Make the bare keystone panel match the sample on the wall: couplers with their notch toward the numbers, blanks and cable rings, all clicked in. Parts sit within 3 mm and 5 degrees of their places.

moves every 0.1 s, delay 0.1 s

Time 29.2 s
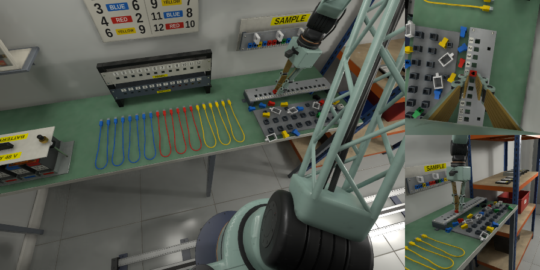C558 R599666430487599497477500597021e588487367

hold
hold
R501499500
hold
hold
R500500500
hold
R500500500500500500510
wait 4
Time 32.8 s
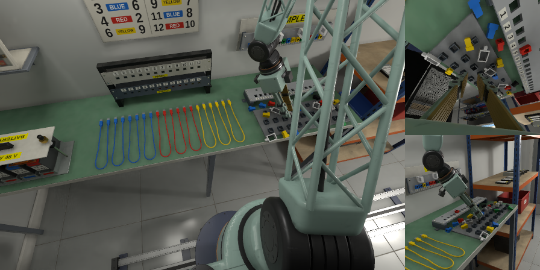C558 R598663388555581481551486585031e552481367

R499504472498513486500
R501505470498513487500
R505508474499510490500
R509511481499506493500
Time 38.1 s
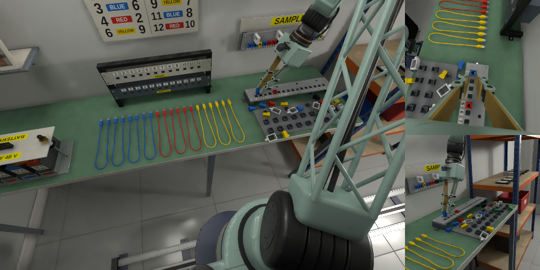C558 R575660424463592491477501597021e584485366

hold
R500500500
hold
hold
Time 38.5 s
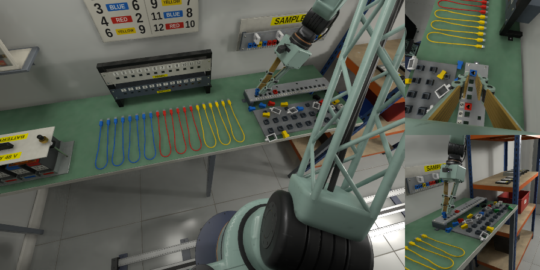C558 R575661424462592491477500597021e586486367

hold
R499501500
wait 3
R501501499
R501503499501500499500
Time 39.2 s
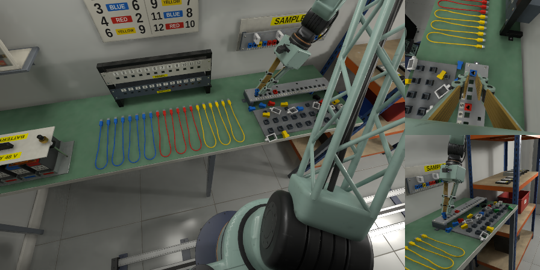C558 R575661424462592491477500597021e585487367

R501504499
R500505499
R500506500
R500507500
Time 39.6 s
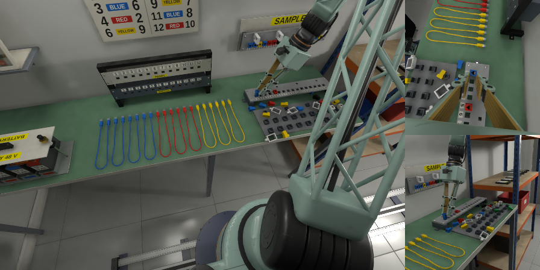C558 R575663424463593492477499597021e586487368

R500507499
R500507499
hold
R500502500
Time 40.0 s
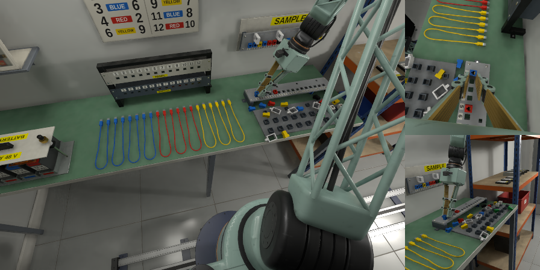C558 R575666424463593492477499597021e586489369

hold
hold
R500500499500500500510
hold
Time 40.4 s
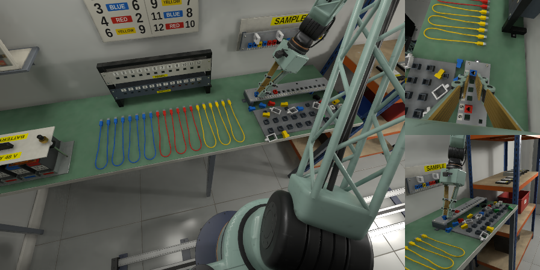C558 R575666424463593492477499597021e586489369

hold
hold
hold
hold
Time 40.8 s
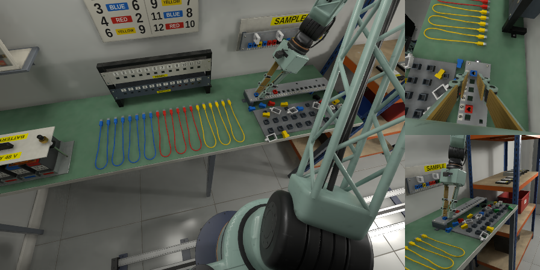C558 R575666424463593492477499597031e586489369

R502494501499501500500
R507485501499502498500
R517478498498505495500
R528478494497508492500
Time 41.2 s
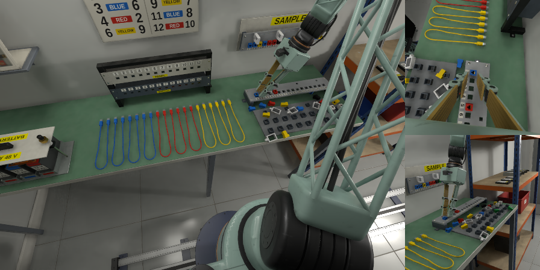C558 R576663424464593492479501598031e586487368

R537485491495511489500
R540493490494512487500
R539499489493513486500
R537502489493513486500
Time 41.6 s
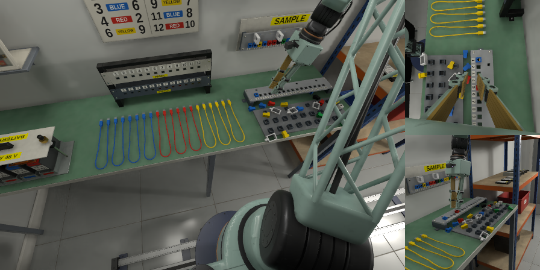C558 R591657421476597491495508600031e587481361

R534502489494513486500
R533502490494513485500
R532502490493513484500
R531502491493512485500
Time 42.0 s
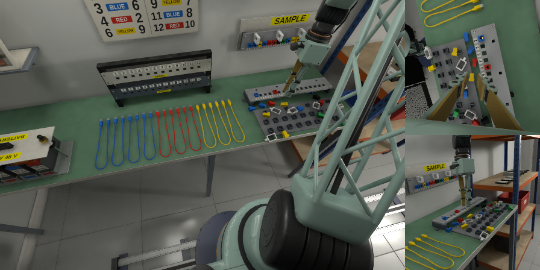C558 R606657416492599486517515597031e588480360

R531502491493512485500
R531502491493513485500
R530503491493513485500
R530502490493513484500
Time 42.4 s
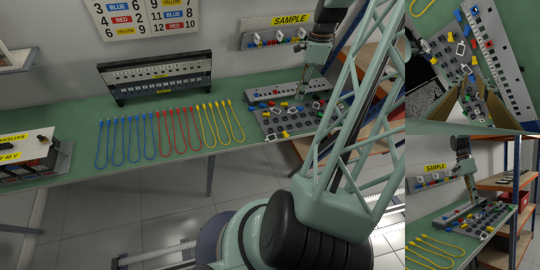C558 R619658412507597477539518590031e588483363

R530501491494512484500
R530502491493512485500
R531503490493513485500
R532503491493513485500
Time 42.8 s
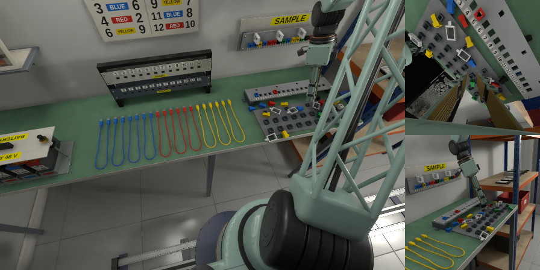C558 R632658408520592466559516579031e590488368

R532502489493513485500
R534502489493512485500
R536503488493512485500
R538505486493513485500
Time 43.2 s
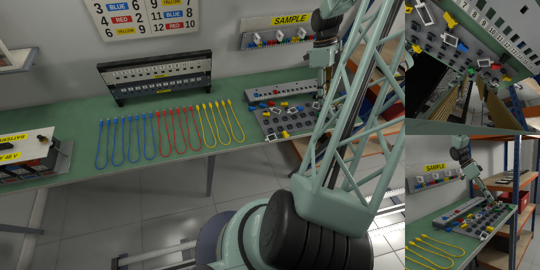C558 R646659404529583453576509564031e595497374

R537509484494512486500
R535513481494510487500
R528516480495508489500
R518517482497505493500
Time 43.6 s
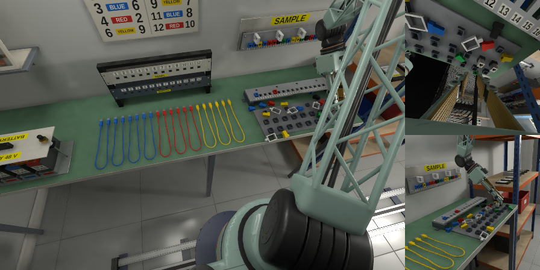C558 R662662397534573441588499548031e603509379

R510513486498502496500
hold
hold
hold
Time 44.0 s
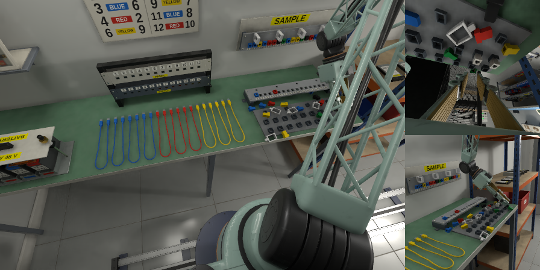C558 R667667392535569437590495544031e608514381

hold
R502505497500500499500
R503508494
R505511492
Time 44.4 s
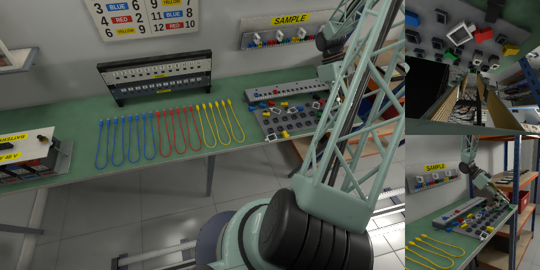C558 R668668392536569437590494544031e608515381

R505510491
R505509492
R504506494
R503504496
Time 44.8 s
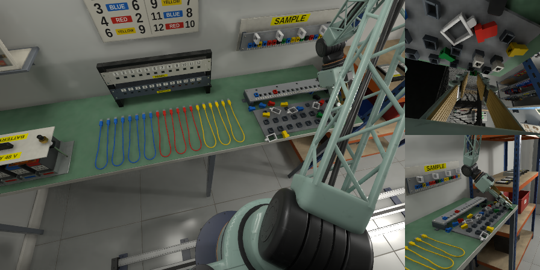C558 R670672388536568437590494544031e610517381

R501502497
R500501499
hold
R500500500500499500482
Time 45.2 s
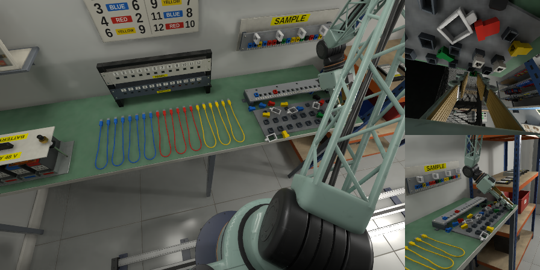C558 R670673387536568437590493544031e611517381

hold
hold
hold
hold
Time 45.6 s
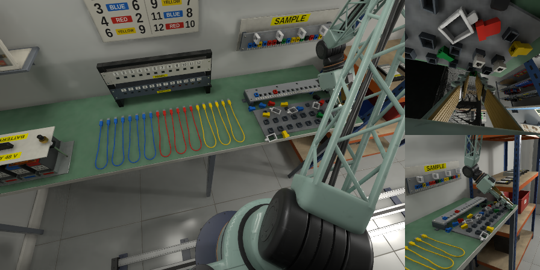C558 R670673387537568437589493545021e611517381

hold
R500499500
R500490500
R498480502501498502500
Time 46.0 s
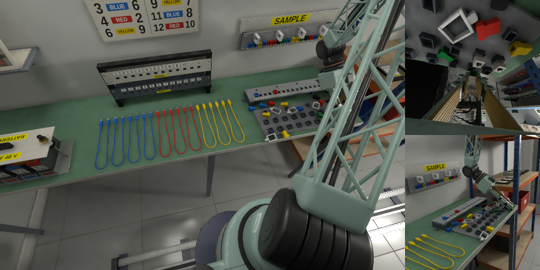C558 R670673387537568437589493545021e611517381

R492473507503494506500
R486473513504490509500
R481479518504488511500
R479487520505487512500
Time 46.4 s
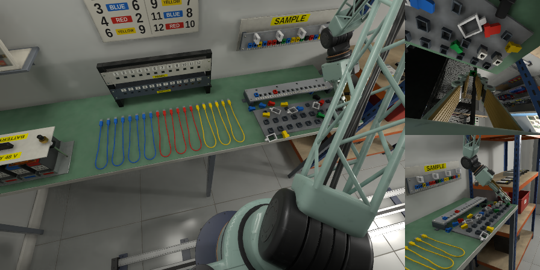C558 R666662391537574444584499555021e606506376

R479493521505487512500
R480495520505487512500
R481497519505488513500
R482497517505488513500
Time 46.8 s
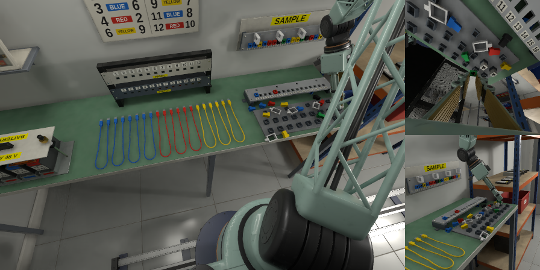C558 R657659399534583456570508571021e600496370

R482497517506487513500
R482497517506487513500
R483497517506487513500
R483497516505487513500
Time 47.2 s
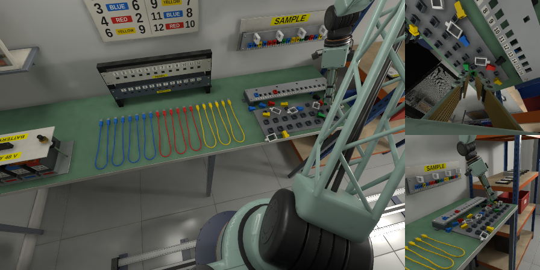C558 R649657407526591468553514584021e597489366

R483498516505487513500
R483498516506487513500
R483498516506488513500
R483497517506488513500
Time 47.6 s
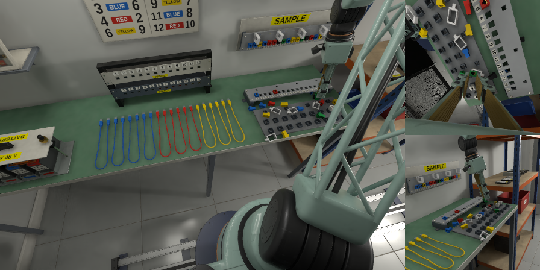C558 R642656413515596479532516593021e597486362

R482497517505487513500
R482497517505487513500
R481497518506487513500
R480497519506487513500
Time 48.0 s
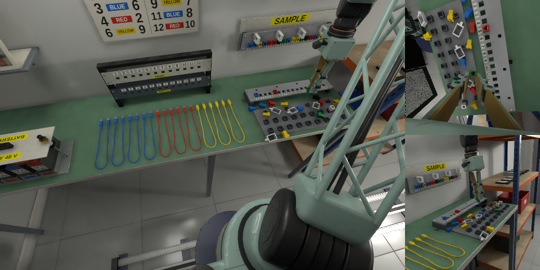C558 R634655421502599486511513598021e598484360

R479498520505487513500
R478501521505487514500
R478507521505488513500
R479513520505489512500
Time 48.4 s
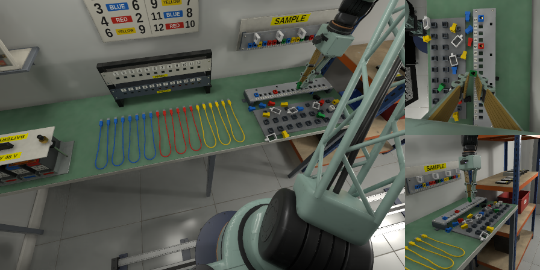C558 R624654429486599491489507599021e600486361

R485519514504491510500
R493521507503494507500
R498514502503498504500
hold
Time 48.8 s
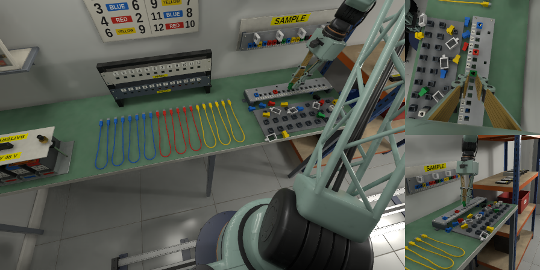C558 R619661434476597493477501597021e603493366

R500500499
hold
hold
R501502500
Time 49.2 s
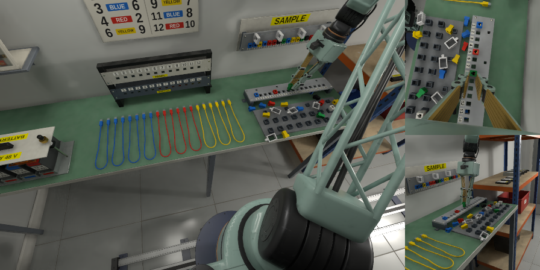C558 R619662434475597495477500597021e604494366

R501505500499500500500
R501506500
R500506501
R500508500
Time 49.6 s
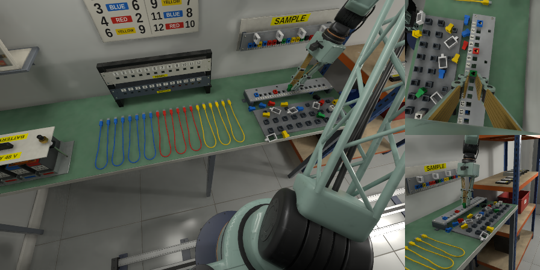C558 R619664434475597493477501597021e605495367

R500510500
R500507500
hold
hold
